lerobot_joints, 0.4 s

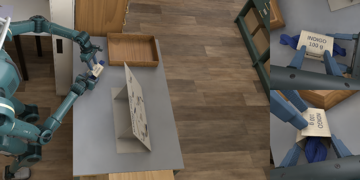R joints 32 1 -47 80 -147 42 -10, 540 139 29, 51 70 -50, 81 -58 1, 71. L joints 54 39 -50 94 -119 82 3, 553 182 84, 30 -23 -92, -62 -79 0, 44. Torso joints 371. Base. Camera 291 -816 1448, 29 48 -83, 95 -24 19
{"right_j1.pos": 32.2, "right_j2.pos": 1.1, "right_j3.pos": -47.4, "right_j4.pos": 80.3, "right_j5.pos": -147.4, "right_j6.pos": 42.3, "right_j7.pos": -10.3, "right_grip.pos": 64, "left_j1.pos": 53.7, "left_j2.pos": 38.9, "left_j3.pos": -50.4, "left_j4.pos": 94.0, "left_j5.pos": -118.9, "left_j6.pos": 82.4, "left_j7.pos": 3.5, "left_grip.pos": 40, "t1.pos": 371.0, "forward.pos": 0.0, "left.pos": 0.0, "turn_left.pos": 0.0}

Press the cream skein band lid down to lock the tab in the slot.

{"right_j1.pos": 32.2, "right_j2.pos": 1.1, "right_j3.pos": -47.4, "right_j4.pos": 80.3, "right_j5.pos": -147.3, "right_j6.pos": 42.2, "right_j7.pos": -10.4, "right_grip.pos": 64, "left_j1.pos": 52.7, "left_j2.pos": 39.3, "left_j3.pos": -50.5, "left_j4.pos": 94.2, "left_j5.pos": -119.3, "left_j6.pos": 81.1, "left_j7.pos": 3.3, "left_grip.pos": 40, "t1.pos": 371.0, "forward.pos": 0.0, "left.pos": -0.1, "turn_left.pos": 0.0}
